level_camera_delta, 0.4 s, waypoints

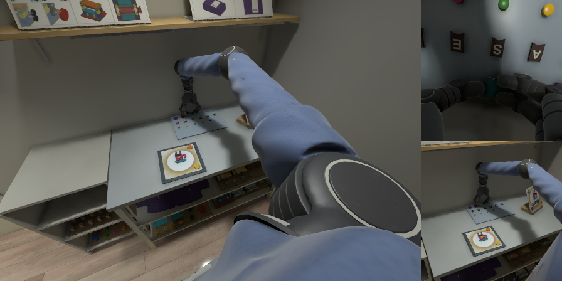R -152 676 998, -1 100 3, -91 0 -42, 17, tips 0 -23 160, 15 17 160, -15 17 160. Camera 1497, 0 69 72, 100 0 0

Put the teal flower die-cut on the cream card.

R497479487500500500497t500501499i500499500m500499500
